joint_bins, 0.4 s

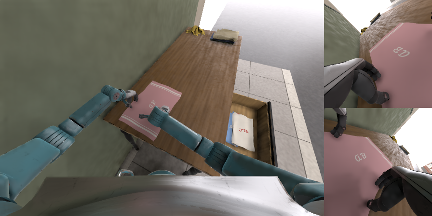R joints 30 -1 -56 85 -16 -92 76, 456 -9 815, 0 0 -100, 92 -39 0, 45, tips 15 16 125, 21 76 125, 4 77 125. L joints 41 27 -44 74 39 -50 6, 576 193 815, 1 0 -100, -92 39 -1, 46, tips 15 -15 125, 21 -76 125, 4 -77 125. Torso joints 355. Base. Head 0 55. Camera 123 0 1400, 57 0 -82, 0 -100 0

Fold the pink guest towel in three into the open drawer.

128 128 128 128 128 128 128 88 128 130 128 128 124 128 128 124 128 128 128 128 129 128 128 128 89 128 127 128 128 132 128 128 132 128 128 128 128 128 128 128
